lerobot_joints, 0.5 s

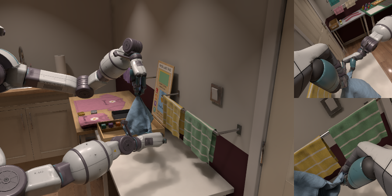R joints 70 44 -57 92 39 -18 94, 882 -104 965, 30 86 -41, 95 -30 8, 0, tips 16 51 153, 27 65 155, 6 66 155. L joints 90 17 -34 81 74 -96 -20, 801 2 1176, -6 -6 -100, -35 94 -3, 0, tips 21 -49 153, 29 -61 154, 6 -60 154. Torso joints 477. Base. Camera 692 -1215 1543, 12 94 -31, 99 -13 -1
{"right_j1.pos": 69.7, "right_j2.pos": 43.9, "right_j3.pos": -57.2, "right_j4.pos": 91.6, "right_j5.pos": 38.8, "right_j6.pos": -17.6, "right_j7.pos": 93.6, "right_grip.pos": 0, "right_thumb_x.pos": 16.1, "right_thumb_y.pos": 50.9, "right_thumb_z.pos": 153.3, "right_index_x.pos": 27.2, "right_index_y.pos": 64.7, "right_index_z.pos": 155.3, "right_middle_x.pos": 5.9, "right_middle_y.pos": 66.2, "right_middle_z.pos": 155.2, "left_j1.pos": 90.4, "left_j2.pos": 17.0, "left_j3.pos": -34.0, "left_j4.pos": 81.4, "left_j5.pos": 74.0, "left_j6.pos": -95.6, "left_j7.pos": -20.3, "left_grip.pos": 0, "left_thumb_x.pos": 21.5, "left_thumb_y.pos": -48.9, "left_thumb_z.pos": 153.2, "left_index_x.pos": 28.8, "left_index_y.pos": -61.0, "left_index_z.pos": 154.3, "left_middle_x.pos": 6.2, "left_middle_y.pos": -59.6, "left_middle_z.pos": 154.4, "t1.pos": 476.6, "forward.pos": 0.0, "left.pos": 0.0, "turn_left.pos": 0.0}

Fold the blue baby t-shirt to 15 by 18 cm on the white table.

{"right_j1.pos": 90.3, "right_j2.pos": 51.6, "right_j3.pos": -77.5, "right_j4.pos": 89.0, "right_j5.pos": 80.0, "right_j6.pos": -18.1, "right_j7.pos": 57.4, "right_grip.pos": 0, "right_thumb_x.pos": 25.3, "right_thumb_y.pos": 81.9, "right_thumb_z.pos": 140.5, "right_index_x.pos": 28.3, "right_index_y.pos": 42.6, "right_index_z.pos": 145.3, "right_middle_x.pos": 6.8, "right_middle_y.pos": 54.8, "right_middle_z.pos": 149.6, "left_j1.pos": 88.6, "left_j2.pos": 17.4, "left_j3.pos": -33.4, "left_j4.pos": 83.3, "left_j5.pos": 72.7, "left_j6.pos": -93.4, "left_j7.pos": -18.2, "left_grip.pos": 0, "left_thumb_x.pos": 25.2, "left_thumb_y.pos": -77.7, "left_thumb_z.pos": 140.9, "left_index_x.pos": 28.7, "left_index_y.pos": -42.0, "left_index_z.pos": 145.4, "left_middle_x.pos": 6.9, "left_middle_y.pos": -50.7, "left_middle_z.pos": 149.5, "t1.pos": 476.1, "forward.pos": 0.0, "left.pos": -0.1, "turn_left.pos": 0.0}
